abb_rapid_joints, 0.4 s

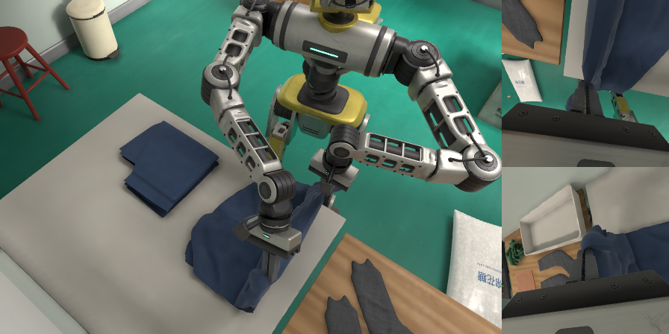R joints 92 -5 -99 51 -105 55 80, 638 93 247, 54 22 -81, -18 -91 -37, 3. L joints 77 43 -83 124 -99 94 69, 343 131 196, 0 0 -100, -20 -98 0, 4. Torso joints 463. Base. Camera 904 156 1052, -52 -23 -82, -43 90 2
T_ROB_R: MoveAbsJ [91.9,-5.0,-99.1,50.5,-105.3,55.1,80.2], vmax, fine, tool0;
T_ROB_R: g_MoveTo 2.5;
T_ROB_L: MoveAbsJ [77.1,43.2,-82.8,124.5,-98.9,93.7,69.0], vmax, fine, tool0;
T_ROB_L: g_MoveTo 4.4;
Set_torso [463.3];
Set_base [0.0,0.0,0.0];

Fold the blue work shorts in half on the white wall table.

T_ROB_R: MoveAbsJ [91.7,-4.2,-99.6,51.4,-106.0,55.4,80.5], vmax, fine, tool0;
T_ROB_R: g_MoveTo 0.0;
T_ROB_L: MoveAbsJ [77.0,42.9,-82.7,124.8,-98.8,94.3,70.1], vmax, fine, tool0;
T_ROB_L: g_MoveTo 5.7;
Set_base [-0.1,0.0,0.0];
